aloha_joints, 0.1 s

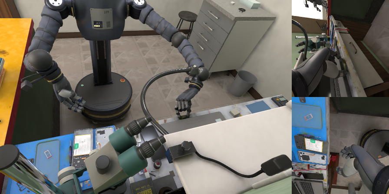R joints 53 26 -23 87 59 -102 154, 647 -170 859, 51 76 -41, -23 -34 -91, 45, tips 10 27 124, 21 87 125, 4 87 126, -12 87 122, -28 90 109. L joints 67 42 -61 54 116 -51 -113, 743 301 780, 69 -5 -72, -1 100 -8, 20, tips 17 -23 126, 21 -73 126, 6 -43 74, -10 -40 66, -21 -39 60. Torso joints 521. Camera 1109 -124 1427, -59 31 -74, 31 94 14
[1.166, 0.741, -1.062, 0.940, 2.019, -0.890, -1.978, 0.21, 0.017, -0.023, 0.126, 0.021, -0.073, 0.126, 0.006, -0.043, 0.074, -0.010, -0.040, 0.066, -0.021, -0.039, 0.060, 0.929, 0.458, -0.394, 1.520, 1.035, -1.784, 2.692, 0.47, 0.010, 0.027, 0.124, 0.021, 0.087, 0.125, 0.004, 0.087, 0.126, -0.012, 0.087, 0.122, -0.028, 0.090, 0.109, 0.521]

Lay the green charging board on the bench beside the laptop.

[1.170, 0.731, -1.063, 0.918, 2.020, -0.908, -1.984, 0.05, 0.017, -0.028, 0.125, 0.020, -0.068, 0.125, 0.006, -0.043, 0.075, -0.010, -0.040, 0.065, -0.021, -0.039, 0.060, 0.951, 0.468, -0.392, 1.615, 1.033, -1.890, 2.832, 0.47, 0.010, 0.027, 0.124, 0.021, 0.088, 0.125, 0.004, 0.087, 0.126, -0.013, 0.087, 0.122, -0.027, 0.089, 0.109, 0.521]
